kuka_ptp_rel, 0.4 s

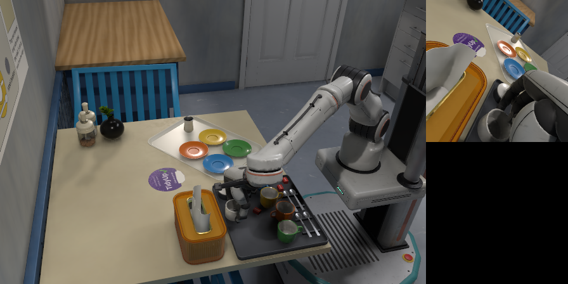R joints -33 41 66 -69 116 88, 641 230 787, 0 0 -100, 0 -100 0, 41, tips 21 24 171, 21 109 171, 9 62 106, -14 57 94, -30 55 85. Torso joints 299. Base. Camera 951 1082 1655, -22 -79 -57, -97 25 3

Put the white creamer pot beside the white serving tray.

PTP_REL {A1 -0.01, A2 0.24, A3 0.40, A4 0.45, A5 -0.80, A6 0.76}
GRIP(40.3)
